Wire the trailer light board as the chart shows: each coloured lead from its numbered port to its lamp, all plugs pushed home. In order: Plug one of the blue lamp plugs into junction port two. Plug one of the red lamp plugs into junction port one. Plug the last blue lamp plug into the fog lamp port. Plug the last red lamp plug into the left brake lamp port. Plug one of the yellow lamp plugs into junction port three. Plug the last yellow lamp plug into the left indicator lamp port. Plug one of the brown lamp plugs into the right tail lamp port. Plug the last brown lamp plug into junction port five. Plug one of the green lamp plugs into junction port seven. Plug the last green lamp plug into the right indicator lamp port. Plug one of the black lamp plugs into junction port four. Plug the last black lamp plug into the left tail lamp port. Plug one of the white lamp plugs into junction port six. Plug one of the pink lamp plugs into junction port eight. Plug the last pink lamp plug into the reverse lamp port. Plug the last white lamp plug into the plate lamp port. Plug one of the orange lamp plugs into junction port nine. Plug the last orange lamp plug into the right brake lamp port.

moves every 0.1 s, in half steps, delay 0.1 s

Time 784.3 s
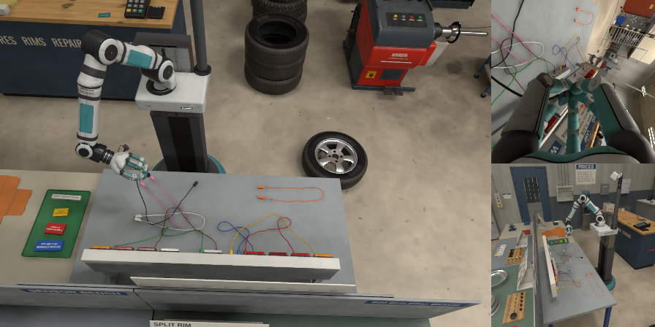C557 R405801432586546478522428434007t500484644i507495640m506507640r495508641l484502643e380688497

R480438480494532487500
R479438481494534487500
R480438483494534487500
R481436484494532487500
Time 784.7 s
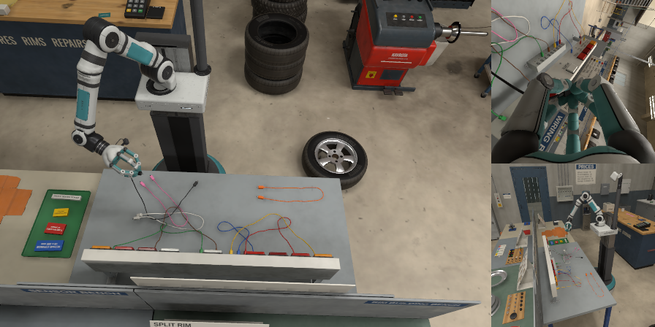C557 R400787427582537455497425434007t500484644i507495640m506507640r495508641l484502643e382682506

R483434483491532487500t500517489i487509488m491488489r510487488l524495485
R484434485488532486500t500520487i484510485m489486486r511484485l527496482
R483434486488532486500t500522485i481511483m487484484r513482482l530496479
R483432486488532486500i481509484l529501478
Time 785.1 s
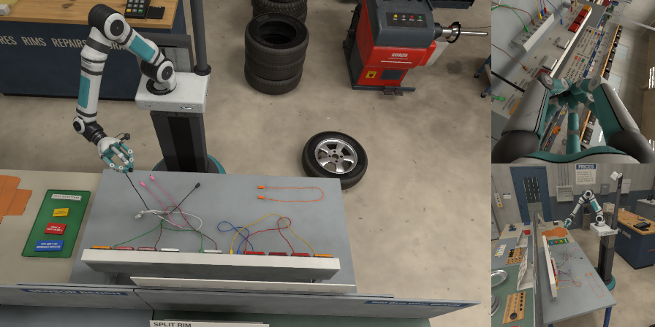C557 R396772422571525434474422443006t500484644i507495639m505506639r495507640l484502643e387676515

R484430487485532486500
R484430487484530487500m488485485l529500479
R484428487482530489500
R484426487482530489500
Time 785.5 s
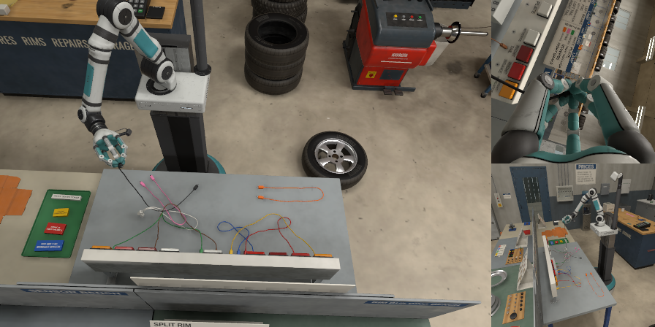C557 R392756418555510417455420461005t500484644i507494639m505505639r495508640l485503642e394672524

R484424490480528489500
R484424490478528490500
R485422489479528491500
R487422490479528491500
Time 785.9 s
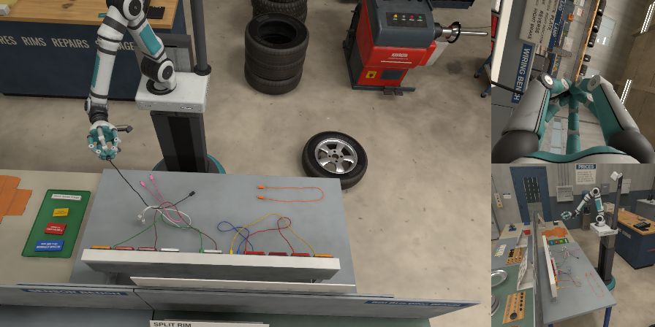C557 R388739415536493407443419484005t500484644i507494639m505504639r495508640l485503642e401669533

R486426493479526494500
R488432495480522496500
R489438494483518496500
R490444495483516496500
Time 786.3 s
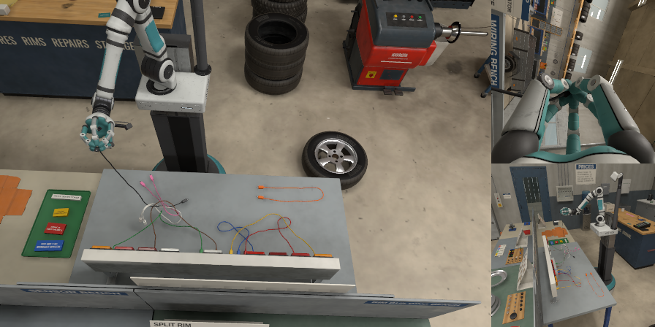C557 R385724413519479404439421506005t500484644i507494639m505504639r495508640l486503642e406668540

R492446497485516497500
R493448498486514499500
R493448498486514499500
R492448499486514499500
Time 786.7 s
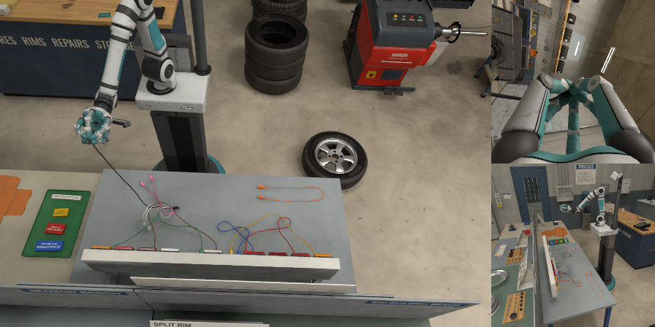C557 R383712412508468406439423521005t500484644i507494639m505504639r495508640l486503642e408667543

R492448499487512498500
R492444499487512498500
R492430499484514500500
R492416499480518501500
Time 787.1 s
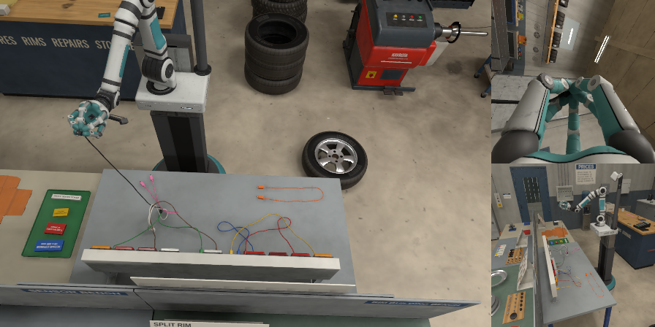C557 R381699412498458409442427535005t500484644i507494639m505504639r496508640l486503642e410667547

R493404501480518501500
R493400501483516502500
R494412502487514500500
R497428503490512501500
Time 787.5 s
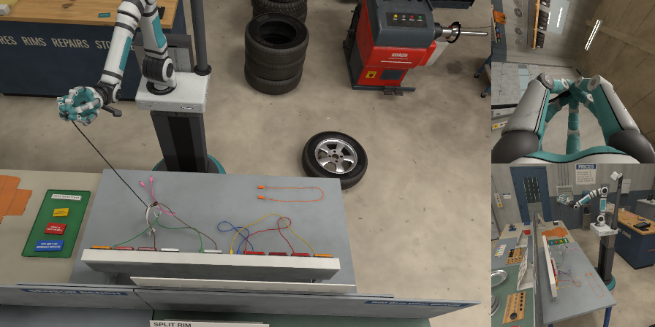C557 R380678411488447416448432551005t500484644i507494639m505504639r496508640l486503642e411667553

R497446503494508502500
R497462503497504500500
R497482503
hold
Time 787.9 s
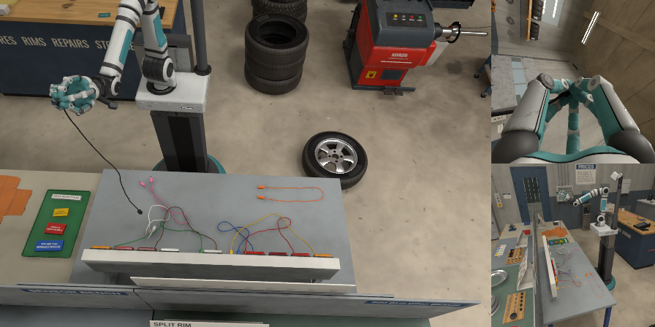C557 R379669412484444418450433555005t500484644i507494639m505504639r496508640l486503642e412668555

hold
hold
hold
hold
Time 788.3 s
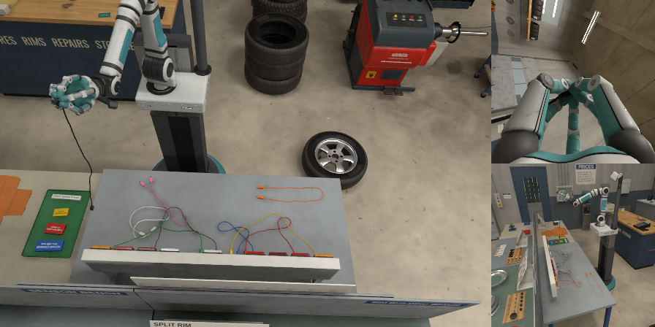C557 R379669412484444418450433555005t500484644i507494639m505504639r496508640l486503642e412668555

hold
hold
hold
hold
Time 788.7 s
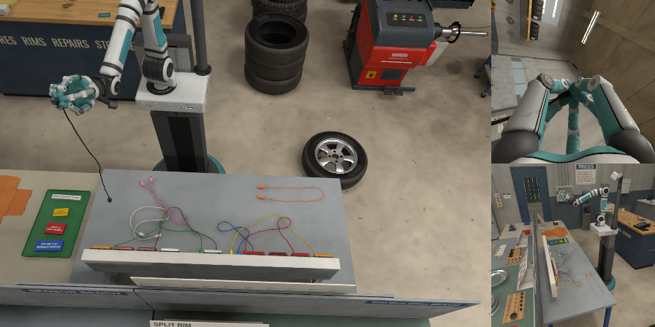C557 R379669412484444418450433555005t500484644i507494639m505504639r496508640l486503642e412668555

hold
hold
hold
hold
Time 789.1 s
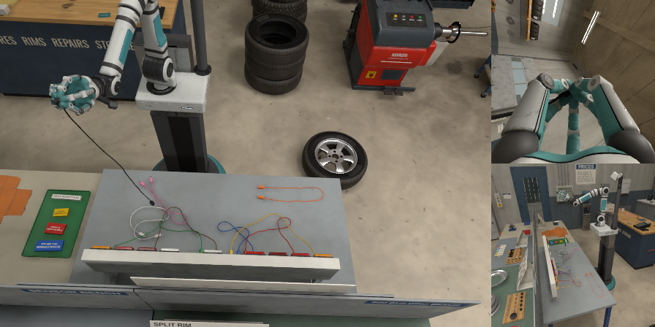C557 R379669412484444418450433555005t500484644i507494639m505504639r496508640l486503642e412668555

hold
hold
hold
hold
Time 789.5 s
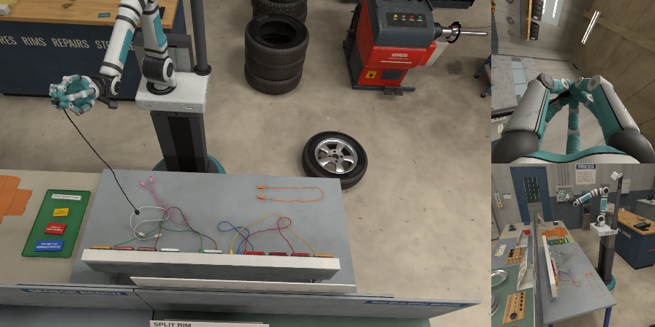C557 R379669412484444418450433555005t500484644i507494639m505504639r496508640l486503642e412668555

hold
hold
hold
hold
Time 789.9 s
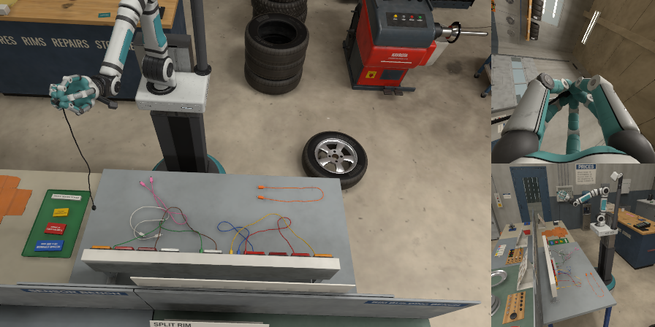C557 R379669412484444418450433555005t500484644i507494639m505504639r496508640l486503642e412668555

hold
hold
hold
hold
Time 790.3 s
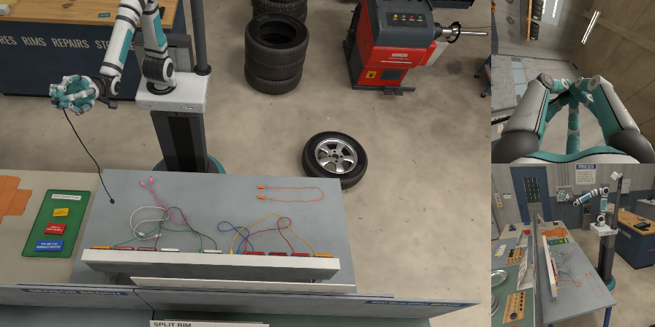C557 R379669412484444418450433555005t500484644i507494639m505504639r496508640l486503642e412668555

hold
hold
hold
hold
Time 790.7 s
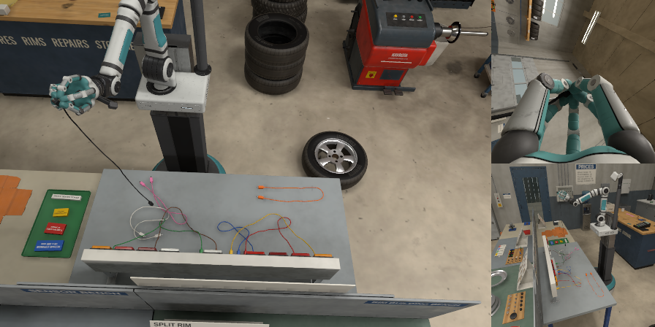C557 R379669412484444418450433555005t500484644i507494639m505504639r496508640l486503642e412668555

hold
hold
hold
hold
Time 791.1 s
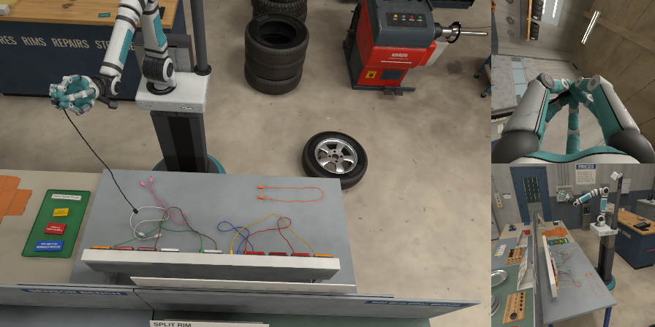C557 R379669412484444418450433555005t500484644i507494639m505504639r496508640l486503642e412668555

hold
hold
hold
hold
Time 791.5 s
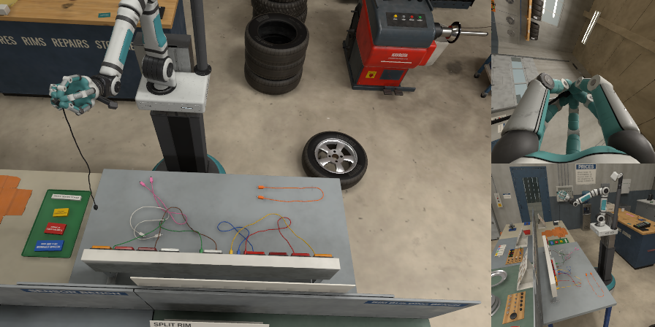C557 R379669412484444418450433555005t500484644i507494639m505504639r496508640l486503642e412668555

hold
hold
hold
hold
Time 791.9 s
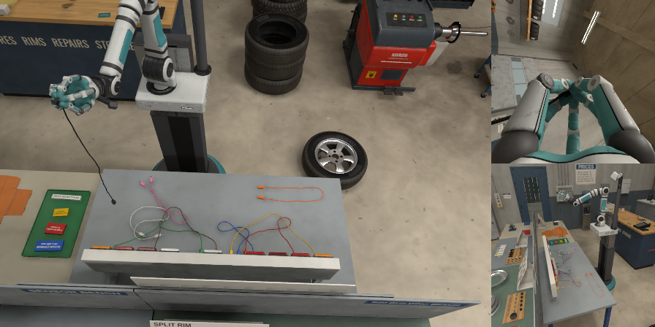C557 R379669412484444418450433555005t500484644i507494639m505504639r496508640l486503642e412668555

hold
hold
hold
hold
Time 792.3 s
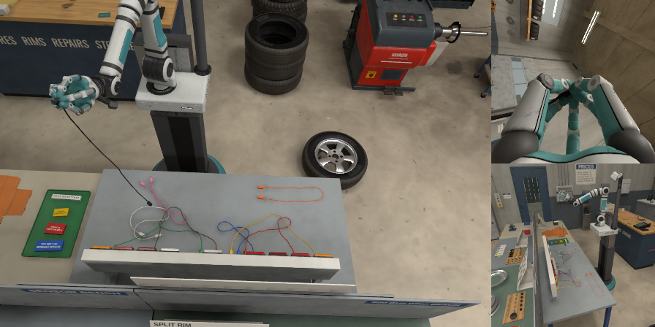C557 R379669412484444418450433555005t500484644i507494639m505504639r496508640l486503642e412668555

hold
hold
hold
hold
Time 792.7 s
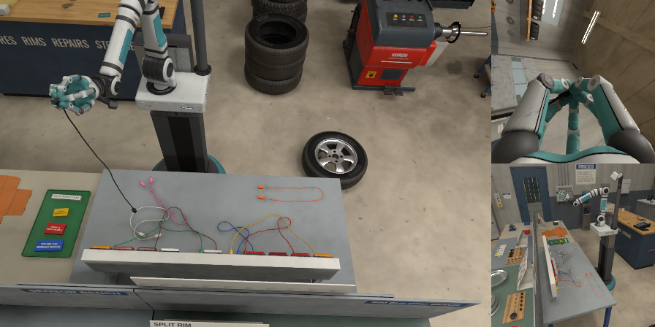C557 R379669412484444418450433555005t500484644i507494639m505504639r496508640l486503642e412668555

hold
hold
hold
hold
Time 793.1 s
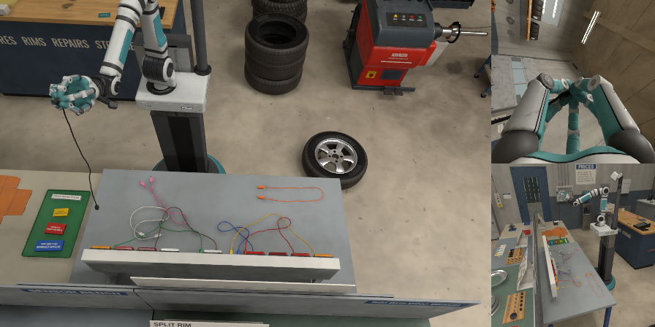C557 R379669412484444418450433555005t500484644i507494639m505504639r496508640l486503642e412668555

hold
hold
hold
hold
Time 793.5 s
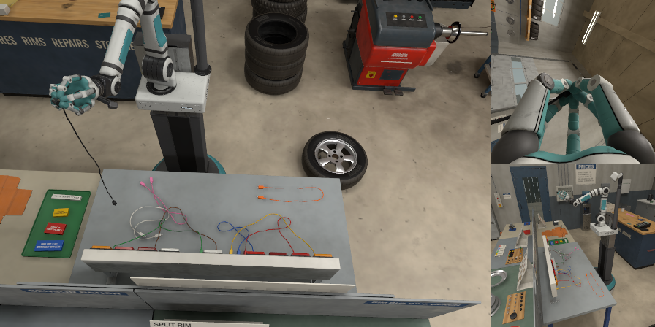C557 R379669412484444418450433555005t500484644i507494639m505504639r496508640l486503642e412668555

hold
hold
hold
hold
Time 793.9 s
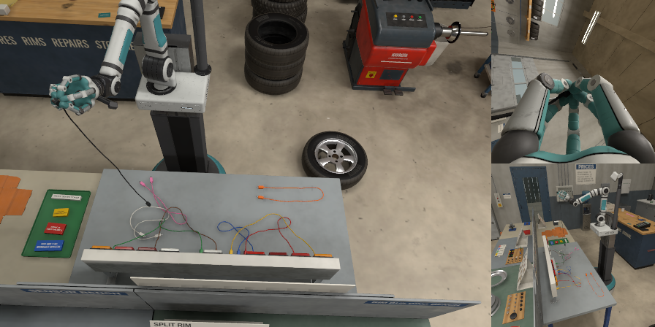C557 R379669412484444418450433555005t500484644i507494639m505504639r496508640l486503642e412668555

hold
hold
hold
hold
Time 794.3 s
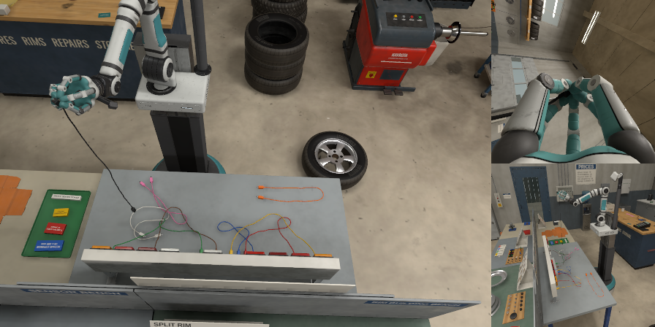C557 R379669412484444418450433555005t500484644i507494639m505504639r496508640l486503642e412668555

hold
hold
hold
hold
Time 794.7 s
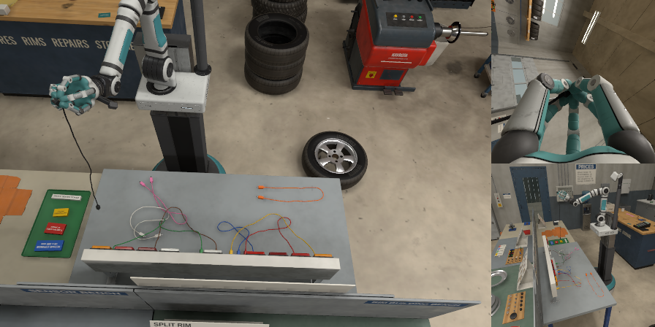C557 R379669412484444418450433555005t500484644i507494639m505504639r496508640l486503642e412668555

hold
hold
B500502500
B502510500
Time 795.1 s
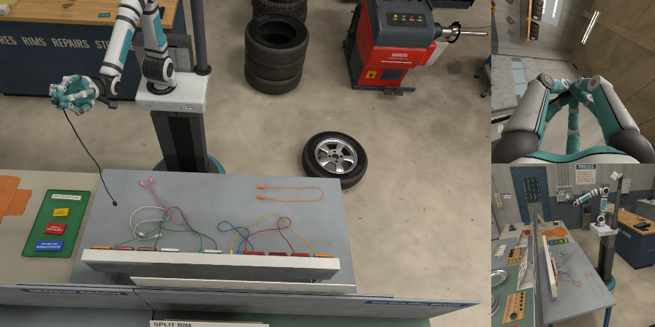C557 R379669412484444418450433555005t500484644i507494639m505504639r496508640l486503642e412668555

B506524500
B509538500
B510548500
R510500497 B512554500
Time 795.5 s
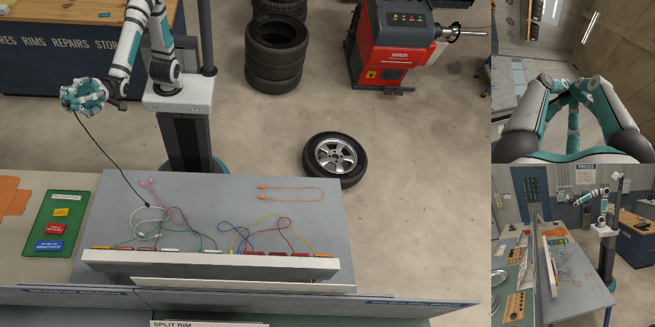C557 R394670408485444418450433555005t500484644i507494639m505504639r496508640l486503642e427668551

Rt500518488i486509488m490490489r510485487l524498484 B512554500
Rt500514492i491507493m493494494r507489492l519497489 B511549500
B509540500
B506529500
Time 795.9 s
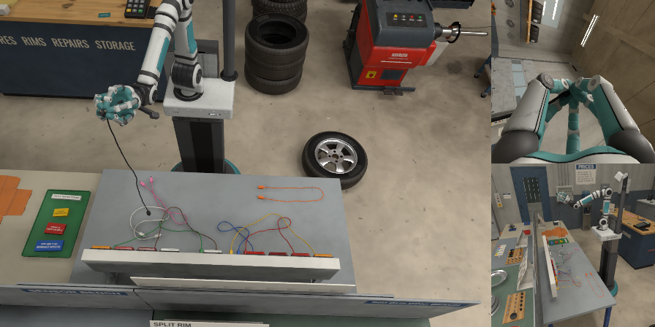C557 R417670402485444418450433555006t500484645i507494639m506505639r496508641l485503643e448668545

Rt500516491i489507493m492492493r508487491l521497488 B503514500
hold
R490498506500500500500
Rt500517490i488508491m491491492r508487490l522498487
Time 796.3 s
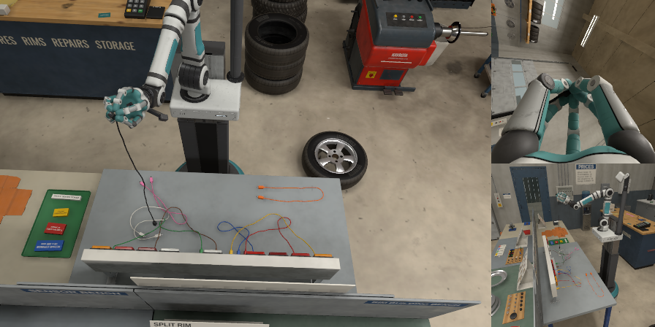C557 R418670402484444418450433555006t500484645i507494640m506505640r496508641l485503643e452668545

hold
hold
hold
hold
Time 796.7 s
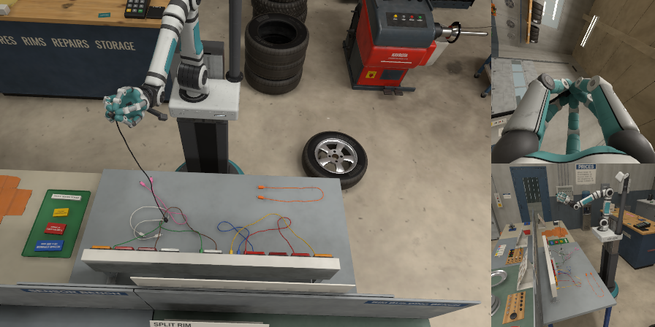C557 R420670402485444418450433555006t500484645i506494640m506505640r496508641l485503643e452668545

hold
hold
hold
hold
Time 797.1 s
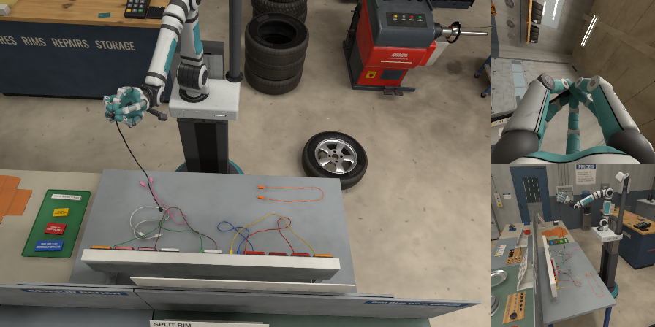C557 R420670402485444418450433555006t500484645i506494640m506505640r496508641l485503643e452668545

hold
hold
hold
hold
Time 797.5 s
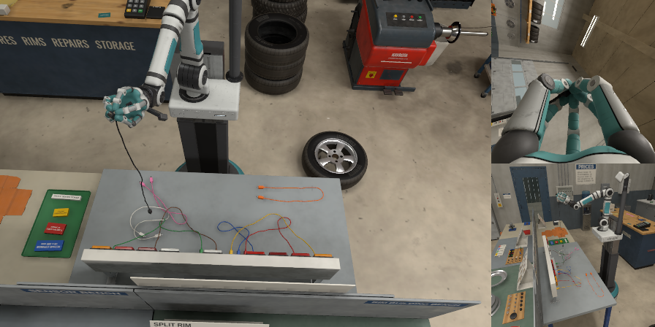C557 R420670402485444418450433555006t500484645i506494640m506505640r496508641l485503643e452668545

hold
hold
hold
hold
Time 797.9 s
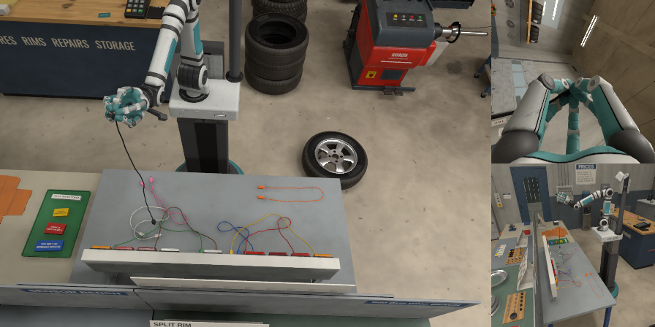C557 R420670402485444418450433555006t500484645i506494640m506505640r496508641l485503643e452668545

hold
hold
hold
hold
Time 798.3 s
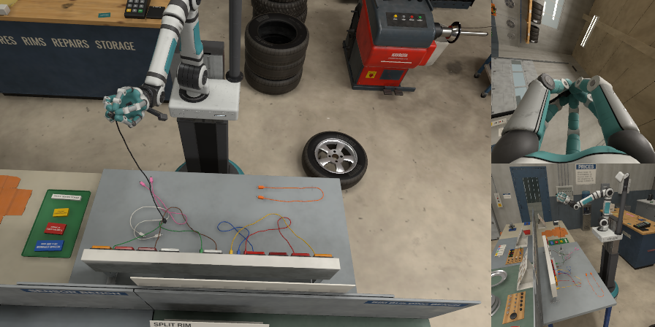C557 R420670402485444418450433555006t500484645i506494640m506505640r496508641l485503643e452668545

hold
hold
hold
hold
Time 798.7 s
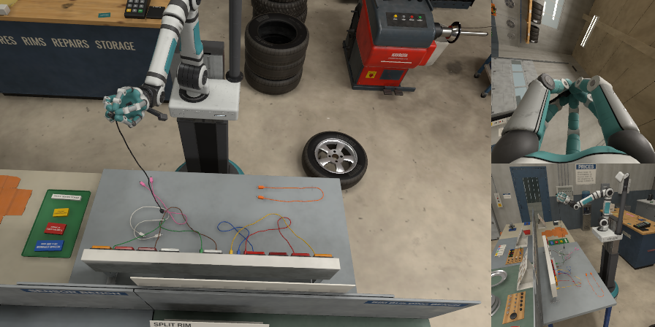C557 R420670402485444418450433555006t500484645i506494640m506505640r496508641l485503643e452668545

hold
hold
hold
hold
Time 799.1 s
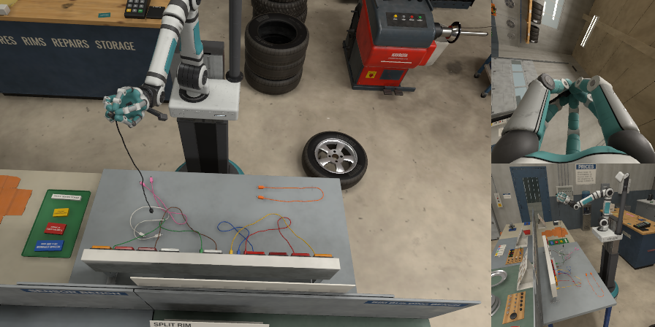C557 R420670402485444418450433555006t500484645i506494640m506505640r496508641l485503643e452668545

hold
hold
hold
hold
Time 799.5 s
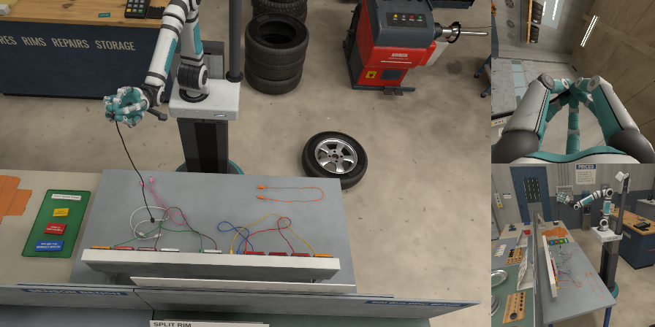C557 R420670402485444418450433555006t500484645i506494640m506505640r496508641l485503643e452668545

R511498506500498500500
R528498508501494502500
R547498502503490500500
R563498493503488500500
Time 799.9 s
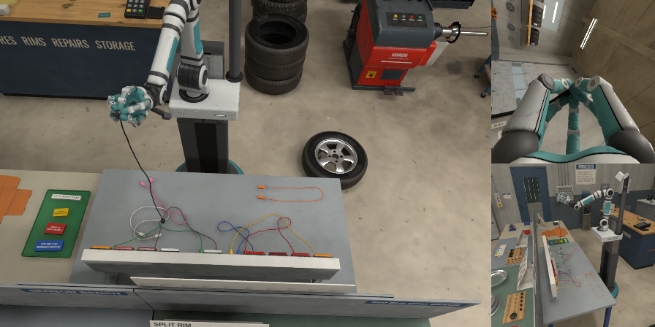C557 R426669402488445417448432552006t500484645i506494640m506505640r496508641l485503643e452668547

R582500488503486500500
R595500487504482499500
R600498490504482499500
R602498496503482500500t500519488i485509488m489488489r510484487l525499484
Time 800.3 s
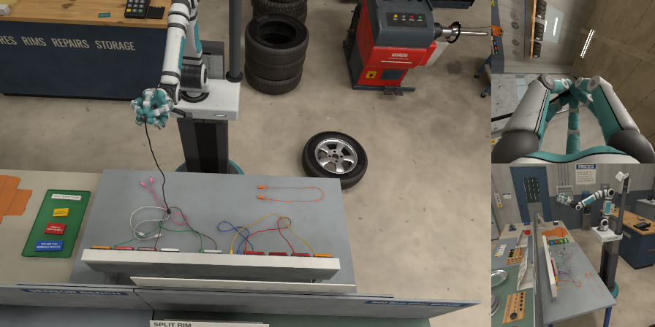C557 R447670399498447415442431544006t500484645i506494640m506505640r496508641l485503643e450668548

R603498503503482500500t500522486i482510485m487486486r512481484l528500480
R602498508504482502500t500524483i479510482m486483483r513479480l531500477
R601498513504484502500m486484483
R601498519503484500500i479511482r513479480
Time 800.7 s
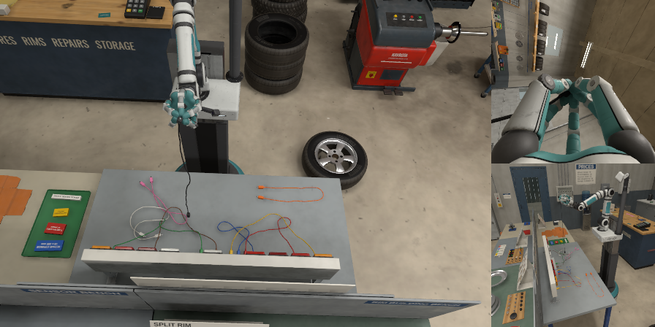C557 R471670400508450414437430535005t500484645i506494640m506504639r496508641l486504643e447668549

R600498525503484500500
R600498527504484502500
R599498529503484503500
R597496527501484502500
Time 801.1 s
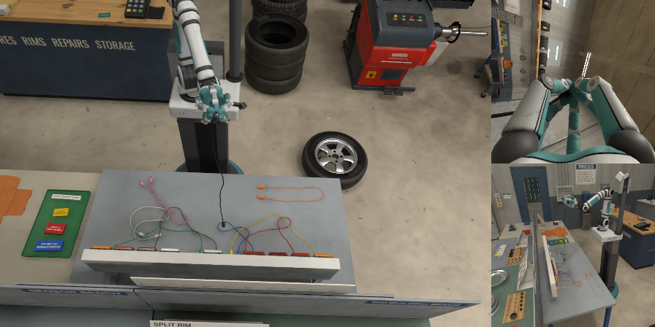C557 R494670406519452414434429526005t500484645i506494640m506504639r497508641l487504643e445668549

R599498523503486500500
R601500519504486502500
R601498513503484503500
R600498512501484502500t500524483l529498478
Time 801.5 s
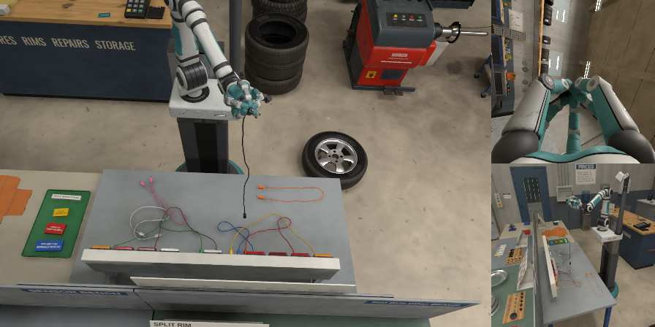C557 R517670410528454416433428517005t500484645i506494640m506504639r497508641l487504643e445668543

R601498513503486500500
R601498516504486502500
R599498520503484503500
R597498524501484502500
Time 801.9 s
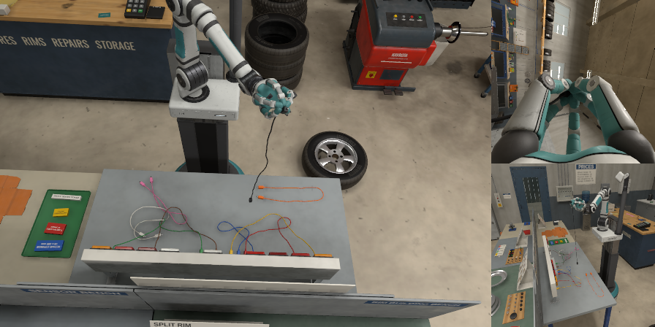C557 R541670413537457418432427508005t500484645i506494640m506504639r497508641l487504643e450667536

R597498530503486500500
R597498533503486503500
R597500536503486503500
R594506535501486502500
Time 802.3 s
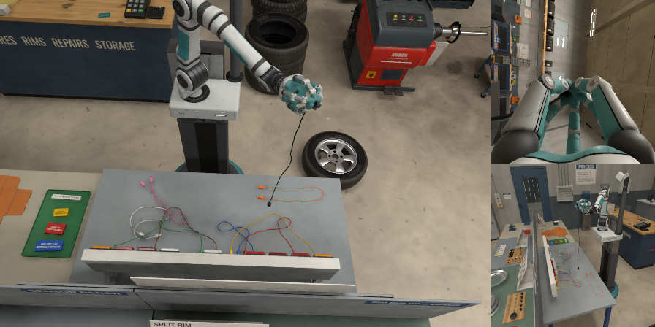C557 R564670420546459421432426499005t500484645i506494640m506504639r497508641l487504643e458668530

R589524527501486502500
R583546513501486502500
R573566505501488502500
R565578505501490502500
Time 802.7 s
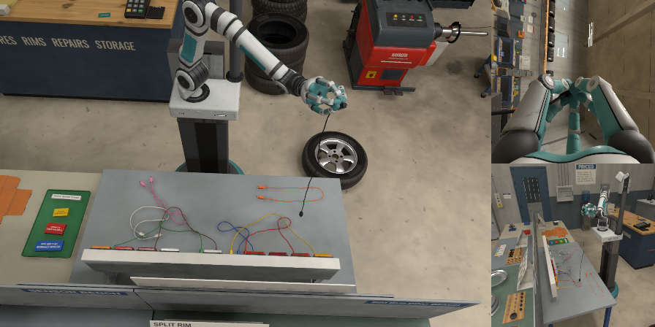C557 R583680424553460425434426492005t500484645i506494640m506504639r497508641l487504643e469670524

R559582504501490502500
R559582504501490502500l530497479
R565576505501488502500
R573566506501488502500
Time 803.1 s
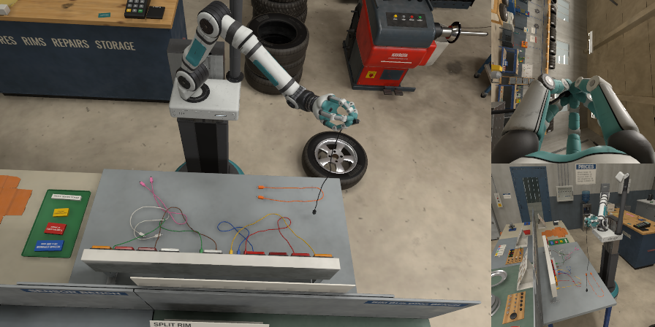C557 R598698425560462429435425486005t500484645i506494640m506504639r497508641l487504643e483676516

R586542505503486503500
R593520504503484503500
R586504505503486503500
R572498504503488503500
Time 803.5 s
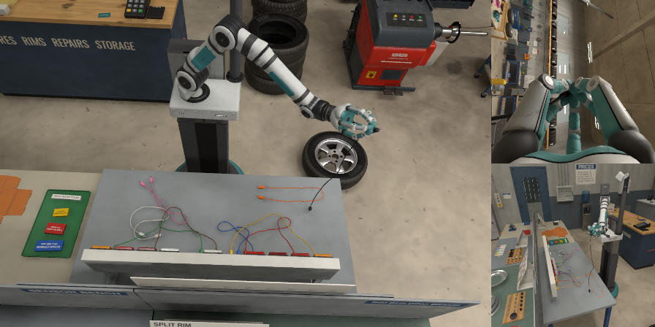C557 R619705425567465435439424478005t500484645i506494640m506504639r497508641l487504643e495684511

R554494504501488502500
R535494504501492502500
R501496502503498503500
R469500498503504503500
